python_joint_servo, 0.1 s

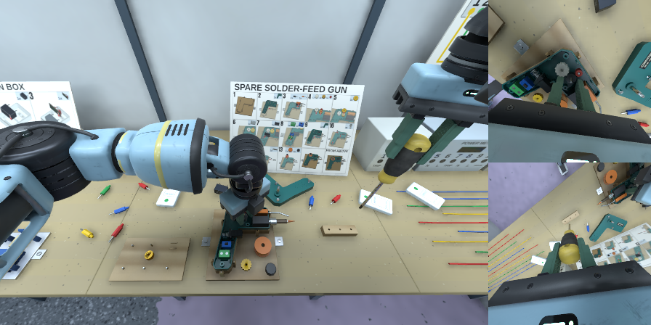R joints 140 55 -83 114 -67 107 -98, 420 -263 302, -1 1 -100, 34 94 0, 31. L joints 115 13 -97 99 -94 84 -53, 442 -3 57, 0 1 -100, 64 -76 -1, 24. Torso joints 392. Base. Head 0 45. Camera 201 0 498, 71 0 -71, 0 -100 0
right.servo_j([2.439, 0.965, -1.442, 1.982, -1.169, 1.876, -1.704])
right.gripper.move(0.031)
left.servo_j([2.014, 0.225, -1.692, 1.736, -1.632, 1.459, -0.923])
left.gripper.move(0.024)
torso.move(0.392)
base.move(0.000, 0.000, 0.000)
head.move(-0.002, 0.786)

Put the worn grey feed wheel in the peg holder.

right.servo_j([2.439, 0.965, -1.442, 1.981, -1.169, 1.877, -1.705])
right.gripper.move(0.000)
left.servo_j([2.010, 0.225, -1.695, 1.736, -1.637, 1.455, -0.922])
head.move(-0.001, 0.784)
